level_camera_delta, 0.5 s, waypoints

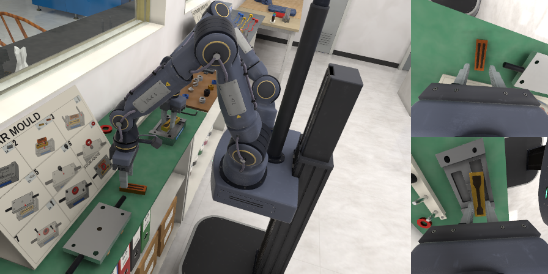R -58 650 1022, -1 100 0, 90 0 -43, 26. L -154 675 726, 0 100 0, -8 0 -100, 46. Base. Camera 724, 7 56 82, 99 -13 0

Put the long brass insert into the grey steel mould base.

R518515516500481499474 L500500500500501500500 B500500500
